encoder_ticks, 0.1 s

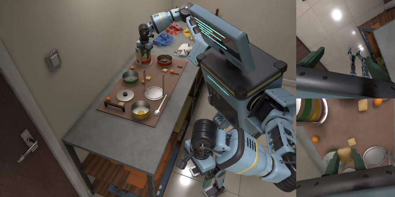R joints 47 120 -49 98 -64 69 -54, 276 -655 197, -1 0 -100, -62 78 1, 33. L joints 128 52 -77 89 100 -115 40, 498 340 358, 0 0 -100, 0 -100 0, 110. Torso joints 447. Base. Camera 779 627 1077, -27 -67 -69, -92 40 -4
2579,3419,1495,3165,1325,2830,1430,33,3500,2640,1167,3059,3189,741,2506,110,447,0,0,2048

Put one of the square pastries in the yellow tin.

2513,3344,1626,3130,1275,2880,1489,32,3497,2641,1166,3060,3189,743,2505,110,448,0,0,2048
